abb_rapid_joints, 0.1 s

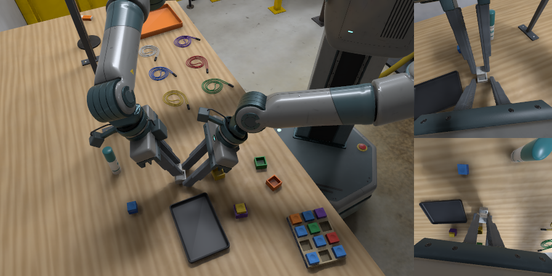R joints 105 56 -116 76 -58 82 -102, 624 -431 64, -15 31 -94, -90 -43 0, 21. L joints 89 -21 -105 62 -99 41 26, 611 -405 19, 26 -55 -80, -90 -43 0, 41. Torso joints 601. Camera 1004 -203 718, -58 -21 -78, -30 95 -3
T_ROB_R: MoveAbsJ [104.8,55.5,-116.2,75.8,-58.3,82.1,-101.9], vmax, fine, tool0;
T_ROB_R: g_MoveTo 20.8;
T_ROB_L: MoveAbsJ [89.3,-20.6,-105.3,61.8,-99.4,41.5,26.1], vmax, fine, tool0;
T_ROB_L: g_MoveTo 41.3;
Set_torso [601.5];

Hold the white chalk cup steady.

T_ROB_R: MoveAbsJ [104.6,55.4,-116.3,76.0,-58.3,82.1,-101.6], vmax, fine, tool0;
T_ROB_R: g_MoveTo 0.3;
T_ROB_L: MoveAbsJ [89.1,-20.9,-105.3,61.2,-99.4,41.3,25.8], vmax, fine, tool0;
